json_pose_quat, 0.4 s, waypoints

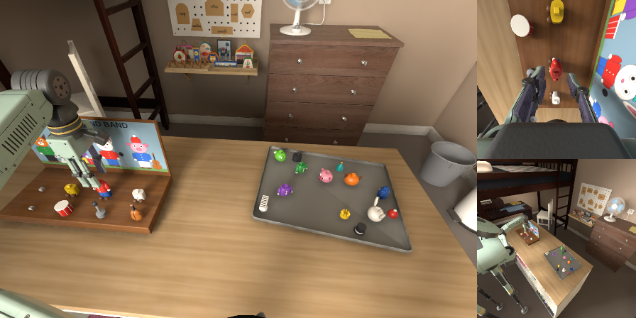R 635 428 910, 0 0 -100, 100 0 0, 40. Base. Head 5 42. Camera 239 7 1353, 74 6 -67, 9 -100 0
{"arm": {"position": [0.635, 0.428, 0.910], "rotation": [0.001, 0.708, 0.706, 0.001], "gripper": 0.040}, "base": [0.000, 0.000, 0.000], "head": [0.086, 0.733]}

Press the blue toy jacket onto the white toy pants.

{"arm": {"position": [0.653, 0.270, 0.942], "rotation": [0.000, 0.640, 0.768, -0.001]}, "head": [0.087, 0.733]}
